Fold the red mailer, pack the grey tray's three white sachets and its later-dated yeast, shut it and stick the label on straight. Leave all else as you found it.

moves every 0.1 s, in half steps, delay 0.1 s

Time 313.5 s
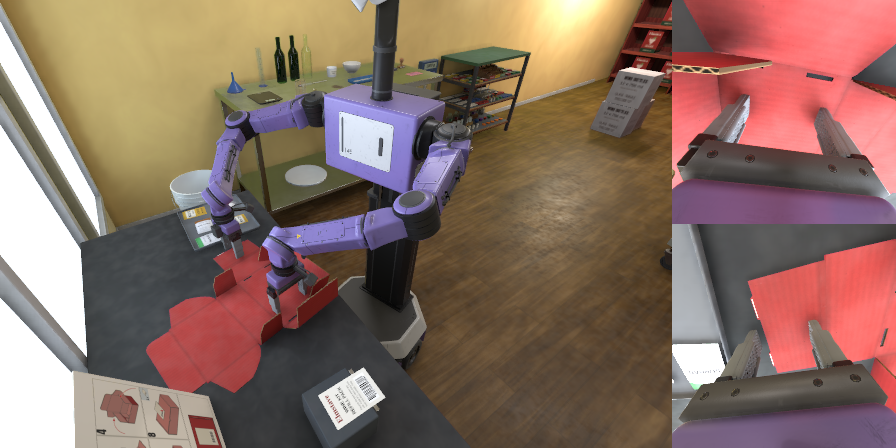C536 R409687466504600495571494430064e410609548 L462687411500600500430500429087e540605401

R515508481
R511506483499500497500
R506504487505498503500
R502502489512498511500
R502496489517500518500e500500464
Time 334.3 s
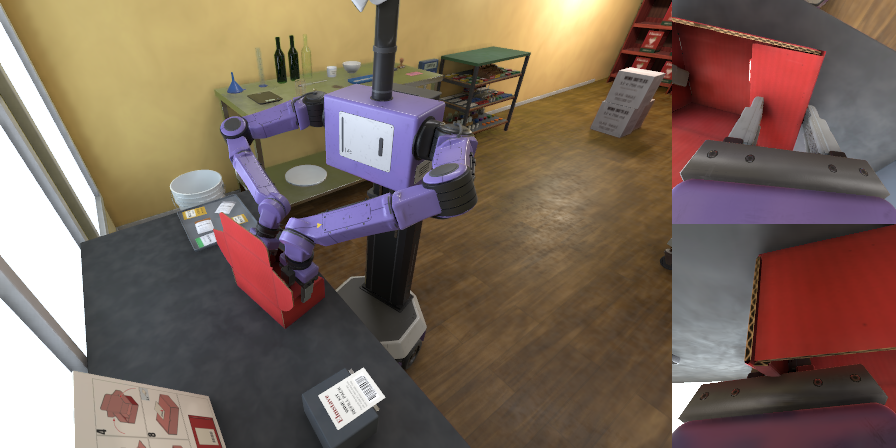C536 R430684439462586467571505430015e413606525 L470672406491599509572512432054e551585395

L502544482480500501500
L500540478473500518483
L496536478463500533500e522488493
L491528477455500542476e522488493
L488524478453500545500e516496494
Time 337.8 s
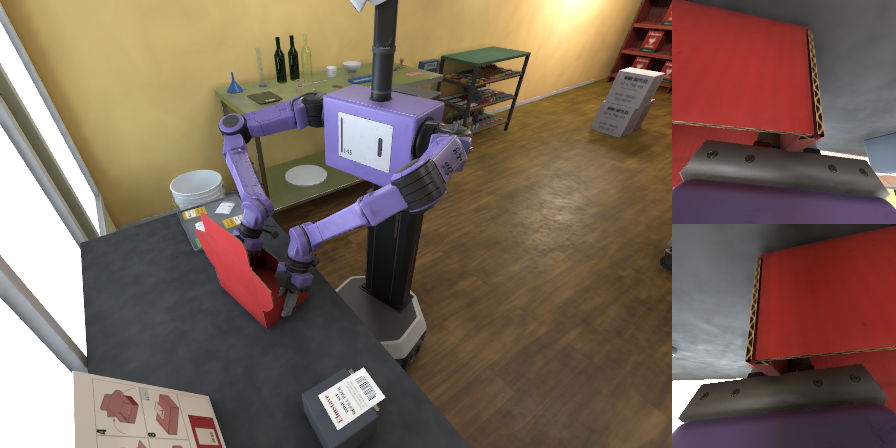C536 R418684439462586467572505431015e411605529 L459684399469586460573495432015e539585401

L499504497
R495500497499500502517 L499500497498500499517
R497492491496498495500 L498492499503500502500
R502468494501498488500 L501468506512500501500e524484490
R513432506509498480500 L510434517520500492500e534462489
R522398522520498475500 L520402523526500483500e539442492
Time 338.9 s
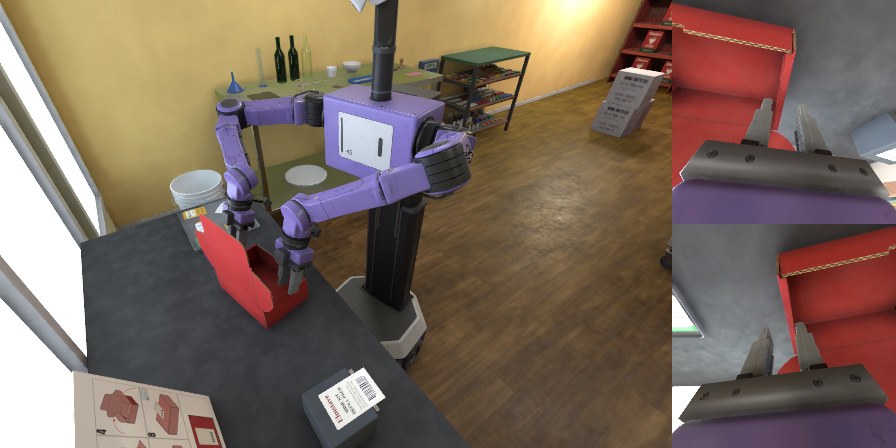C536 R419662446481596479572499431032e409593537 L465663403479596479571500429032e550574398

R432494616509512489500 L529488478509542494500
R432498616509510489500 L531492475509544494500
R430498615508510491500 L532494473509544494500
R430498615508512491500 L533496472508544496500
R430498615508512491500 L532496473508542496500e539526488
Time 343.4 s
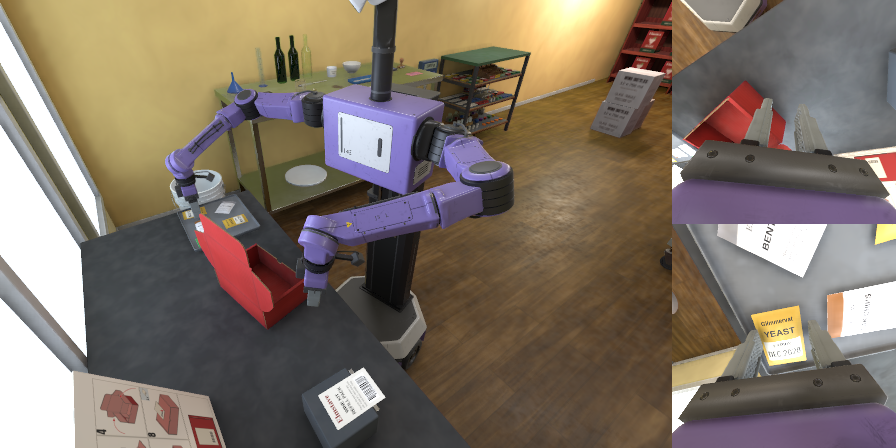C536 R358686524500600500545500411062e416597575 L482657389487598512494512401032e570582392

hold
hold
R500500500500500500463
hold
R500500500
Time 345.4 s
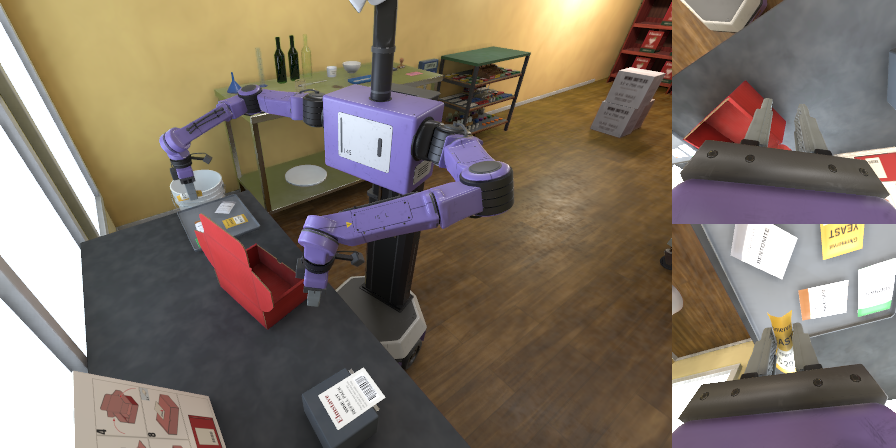C536 R362664519500600500545500411025e418594580 L482657389487598512494512401032e570582392

R581464405497490501500
R588472398496490499500
R592484396496490499500 L501500498
R594494397496490499500e480498458
R594500397496490499500e477500451
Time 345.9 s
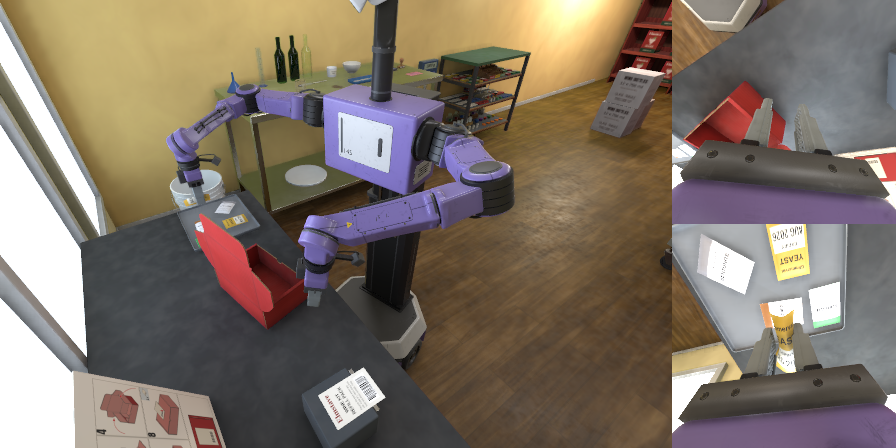C536 R377659501500600498550498413025e416592576 L483657389487598512494512401032e570582392

R595502398496490499500e477502441
R595502398496490499500
R595504398496488499500
R594502397496488499500
R594502397496488499500
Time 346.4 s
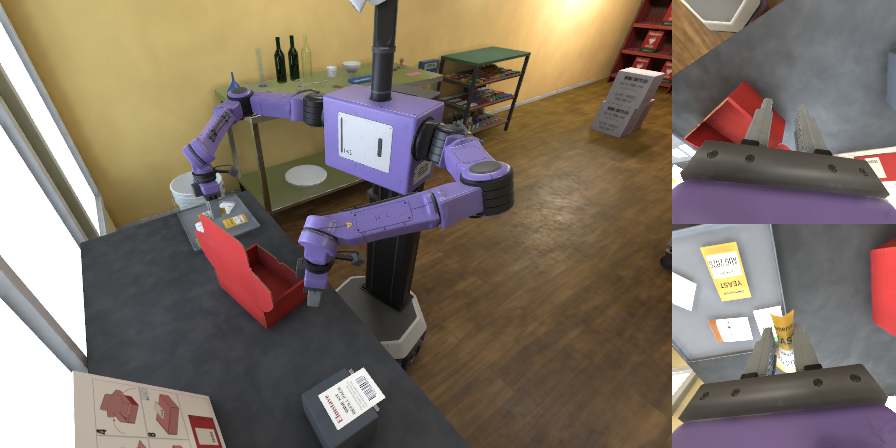C536 R397659479500600495556496417025e411592563 L482657389487598512494512401032e570582392

R594502397496490499500e488498407
R594502397496490499500e493502403
R595502398496490499500e499502401 Le503504499
R595500398494490498500e505498395
R594502397494490501500e511498397
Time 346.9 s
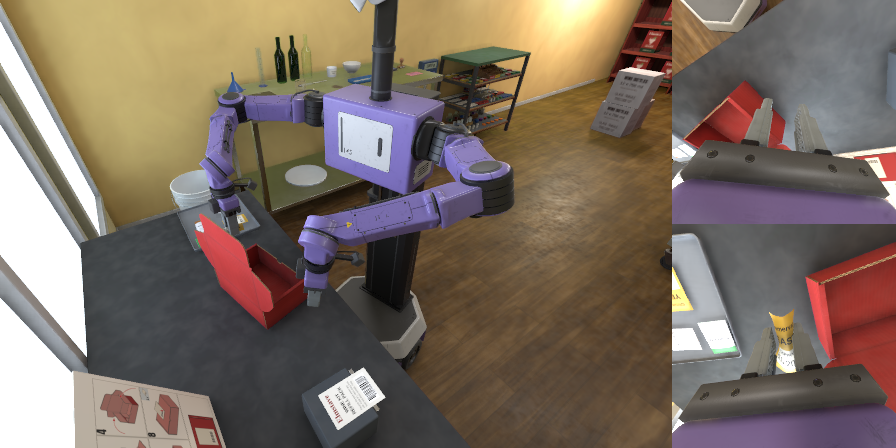C536 R417660457501600493563494422025e409591543 L482657389487598512494512401032e570582392

R594500397494490501500e519498392
R594502397494490501500e526500392
R594502397496490499500e535506391
R594502397494490498500e543506394
R592506398494490498500e549514395
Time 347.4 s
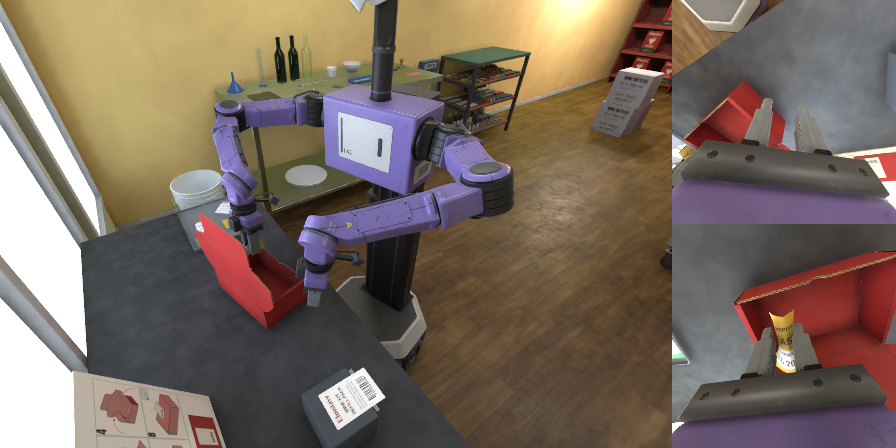C536 R436660435501599490568492427025e413591520 L482657389487598512494512401032e570583392

R580532409494490501500e551524409
R562562426494492501500e547542426
R534600453e538556446
R512616475e527564470
R497608491e518560488
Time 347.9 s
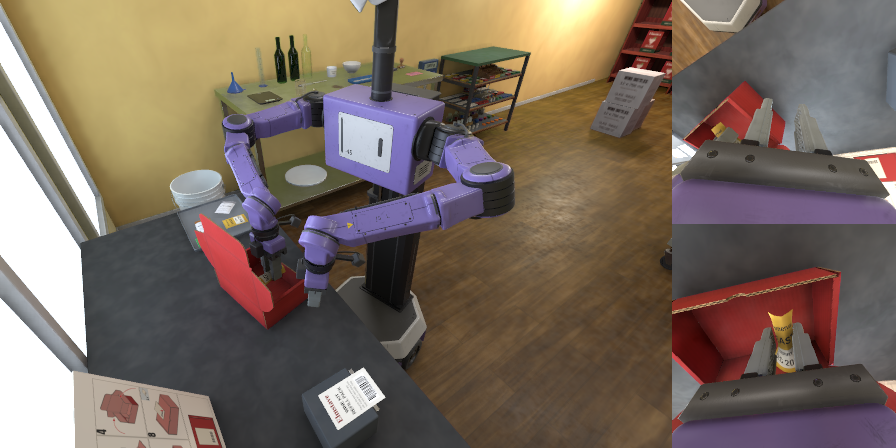C536 R452669417502599487573490432025e423597501 L483657389487598512494512401032e570583392

R494588498500500500539
R494554501
hold
hold
hold
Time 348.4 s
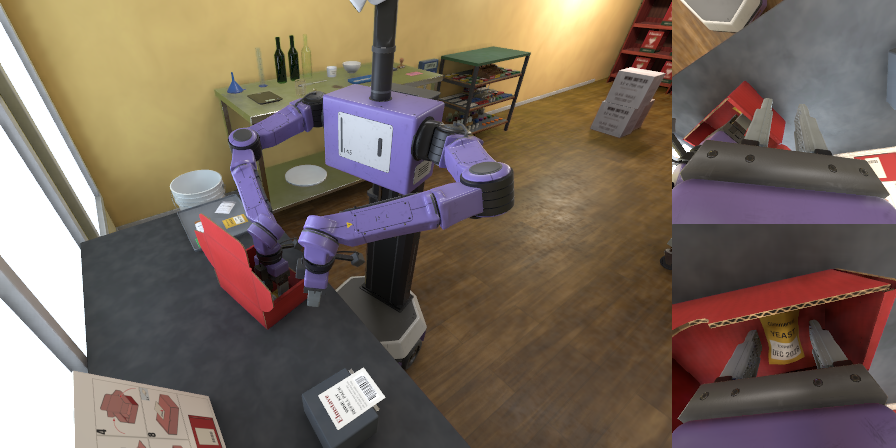C536 R452686415502599487573490432064e426606498 L482657389487598512494512401032e570583392

hold
hold
R497458501500502500500
R495416504502504501500e486454507
R489380509503506499500e478436514
R482378519504506501500e476434522
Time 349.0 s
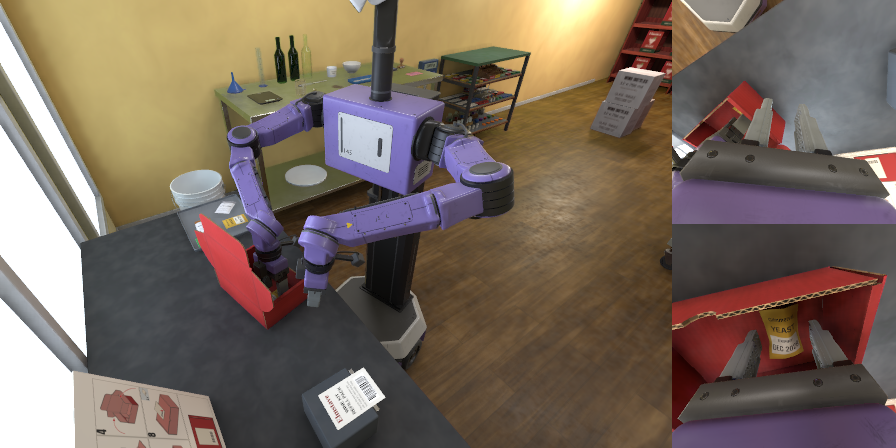C536 R452680415502599487572490431064e425602499 L482657389487598513494512401032e570583392

R459400540506508499500e467446543
R438430560506508499500e460460560
R418464580506508499500e451474583
R409486588504508501500e454488587
R404498592506508502500e457498596
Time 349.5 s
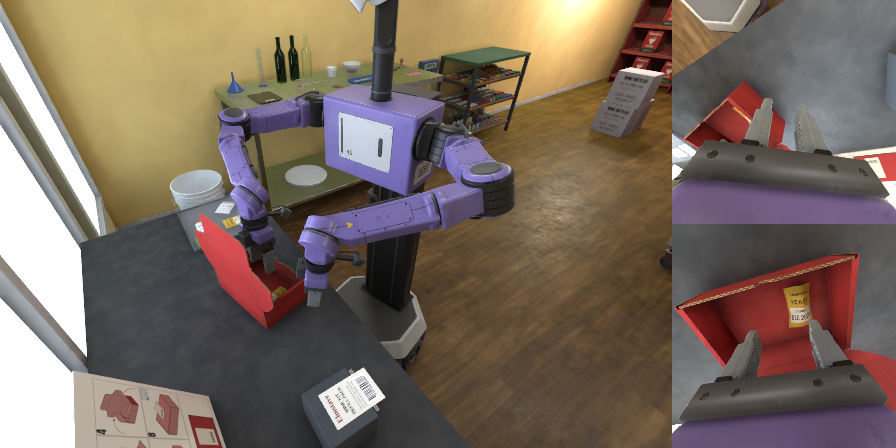C536 R443661424501599490568492427064e418592509 L483657389487598513494512401032e570583392

R405500591507508500500
R406502593
R407502592506506499500e476500593
R407500592504506501500e482504591
R407502592504508501500
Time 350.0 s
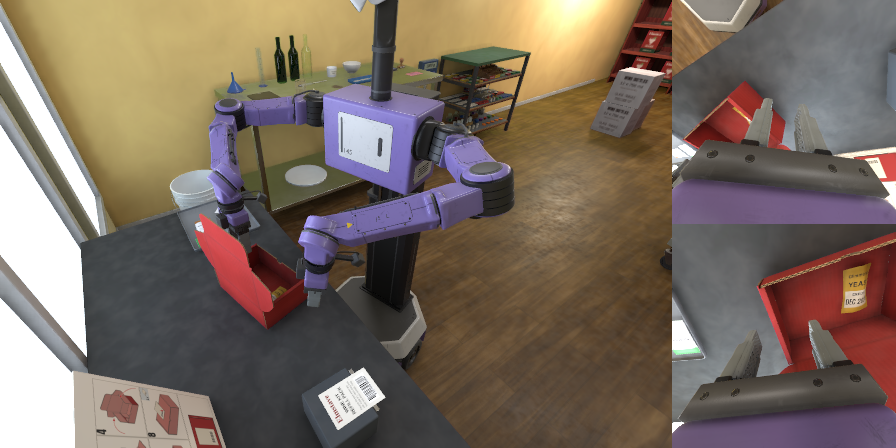C536 R423661444501600493565494424064e410591529 L483657389487598513494512401032e570583392

R405500591504508501500
R407502592504508501500
R407506592507508500500e500506575
R408512590506508499503
R413528586504508501500
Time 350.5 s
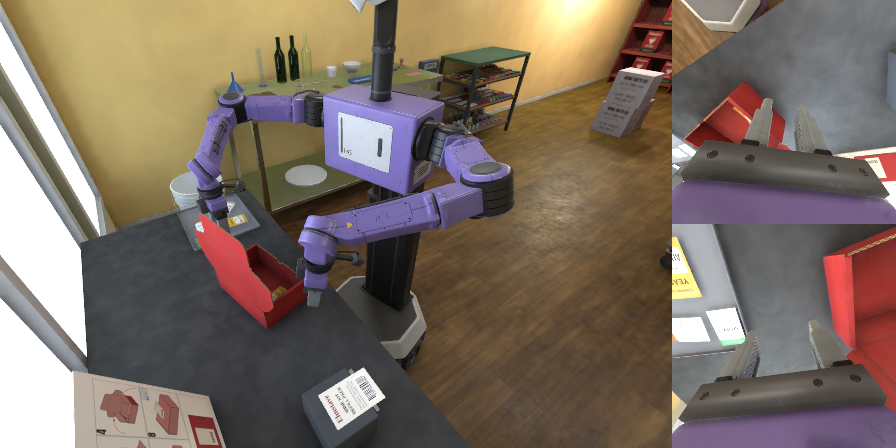C536 R403661463500600496560497420064e409591548 L482657389487598513494512401032e570583392

R418548582504506501500
R426566578506506502500
R434574569504506501500
R456556548
R476530525502502501500
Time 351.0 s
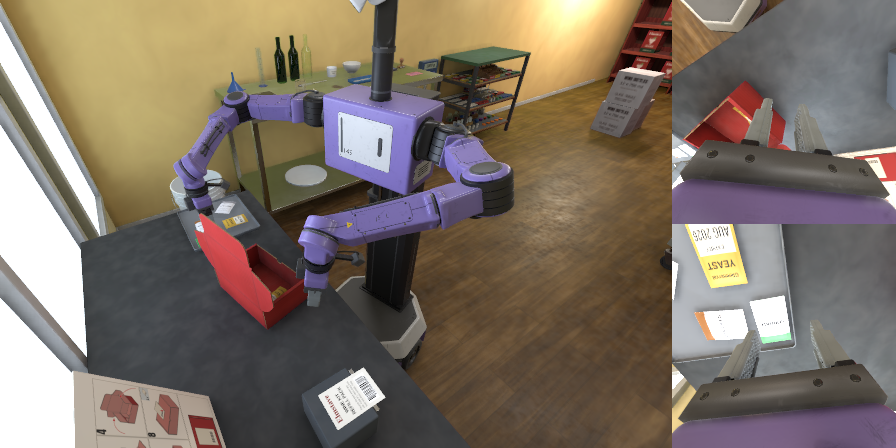C536 R386671480501600499556499417067e410594558 L482657389487598512494512401032e570583392

hold
hold
hold
hold
R494528501500500500495e501514498
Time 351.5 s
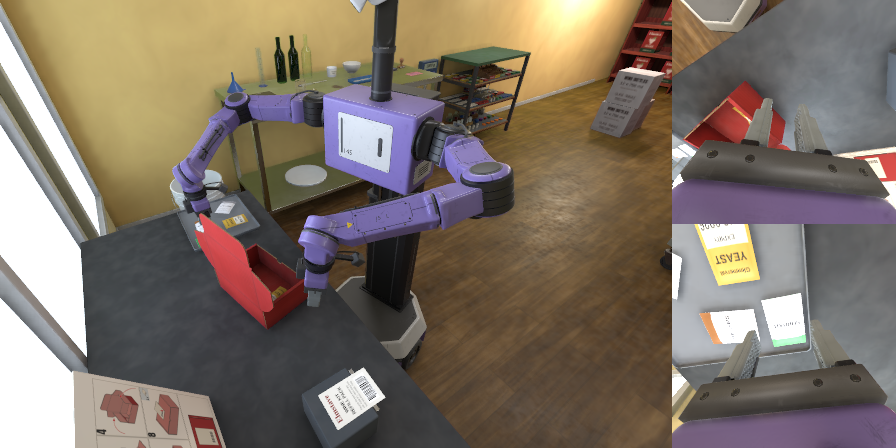C536 R383675484500600500555500417067e410595559 L483657389487598512494512401032e570583392

R489554505
R491566506
R493554503
R497532501
R500516500
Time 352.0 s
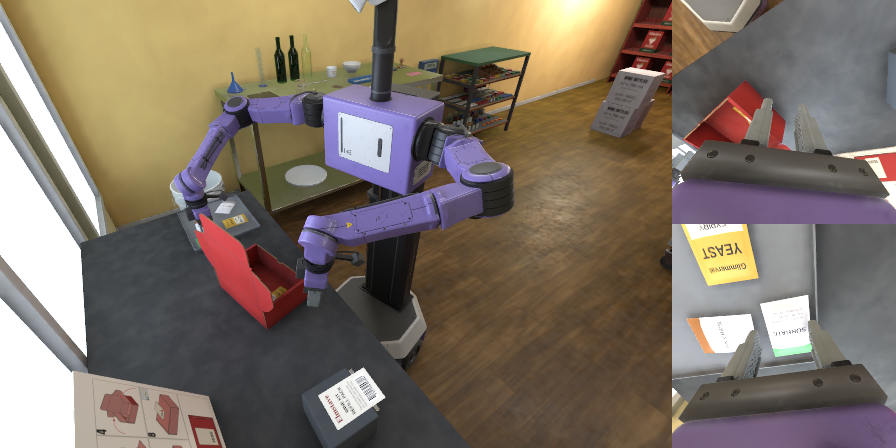C536 R382684484500600500556500417062e410599557 L482657389487598512494512401032e570583392

hold
hold
hold
R500502500500500500463
hold
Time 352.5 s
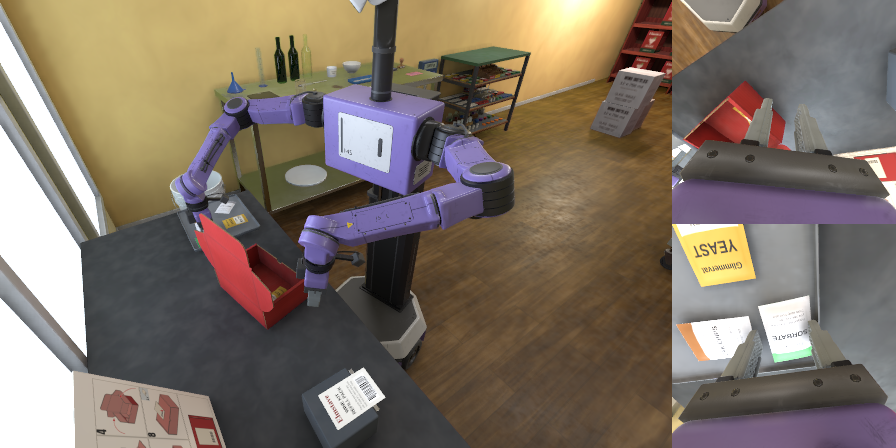C536 R382686484500600500555500417062e410599556 L483657389487598512494512401032e570583392

hold
hold
hold
R499500502
R502476501
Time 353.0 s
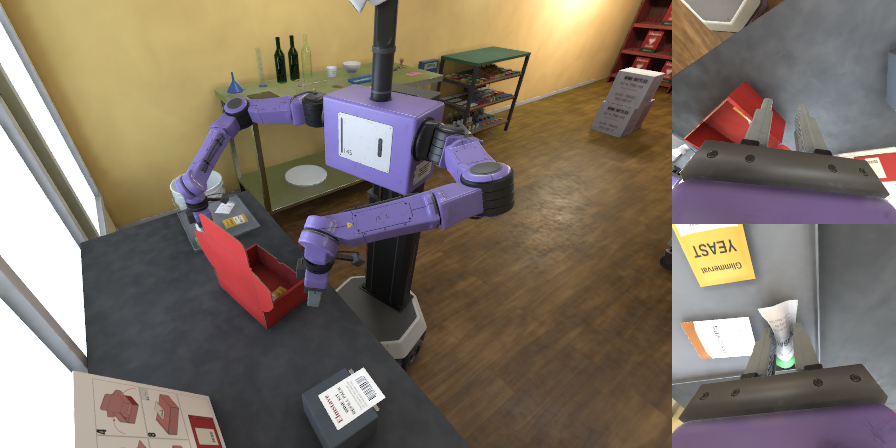C536 R382686484500600500555500417026e410599556 L483657389487598512494512401032e570583392

R503432499
R511394488
R525376473e502468511
R530396470
R523436477
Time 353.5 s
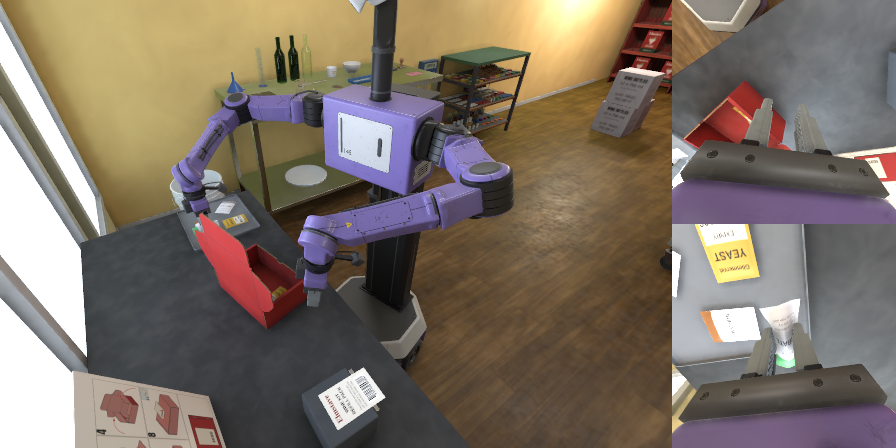C536 R383672483500600500555500417026e410595559 L482657389487598512494512401032e570583392

hold
hold
hold
hold
hold
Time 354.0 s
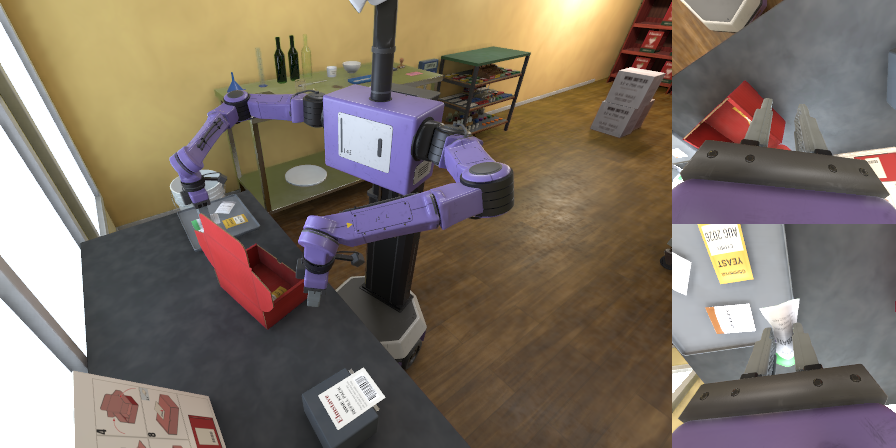C536 R386664480500600500555500417026e410593559 L482657389487598512494512401032e570583392

hold
hold
R527486470499498502500
R556472441499494502500
R582466418498490503500e492488447
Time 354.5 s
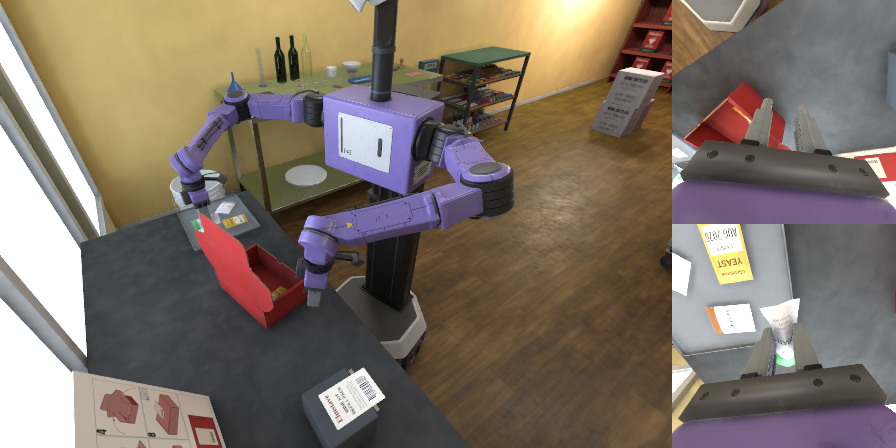C536 R387664479500600500555500417026e410593558 L482657389487598512494512401032e570583392

R589474410498488503500e494494438
R592486410498488503500
R591496412496490502500
R592500413496490502500
R594502411496490502500e506500415
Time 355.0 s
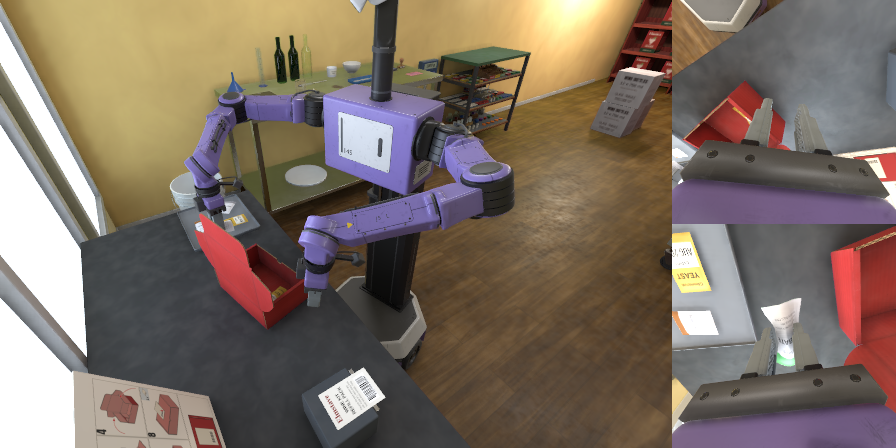C536 R405659460498600498562500421026e409591544 L483657389487598512494512401032e570583392

R594502411498488503500
R595504409496488502500
R592504410496488502500e524502403
R592504410496490502500e530504405
R591506412496490502500e536504406
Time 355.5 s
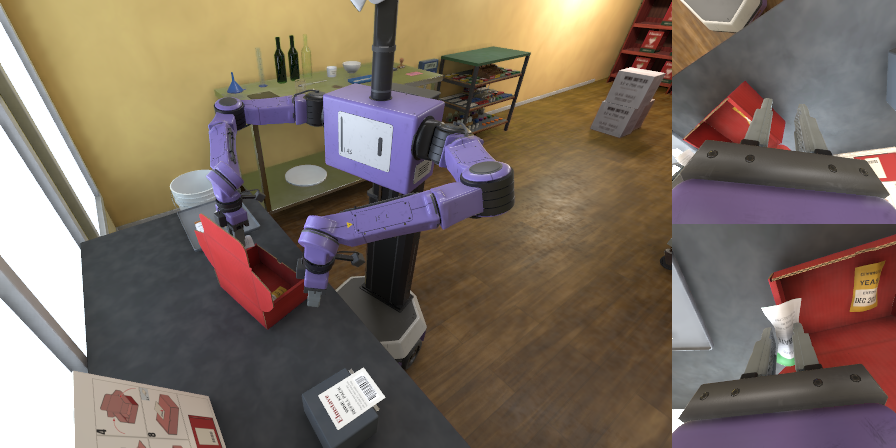C536 R424660441496600496568500427026e411590525 L482657389487598512494512401032e570583392

R589514415496490502500e542510405
R572542428496490502500e539522420
R550576447e535542441
R524604468e527558460 Le500504500
R506612484e519564479
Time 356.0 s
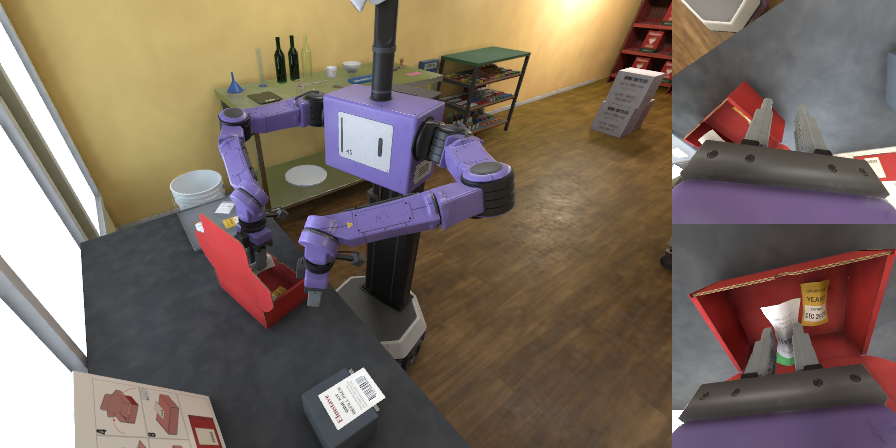C536 R441666424495600494573500432026e419593506 L483657389487598512494512401032e570583392

R496600495
R496578499499500502538
R497548501
hold
hold
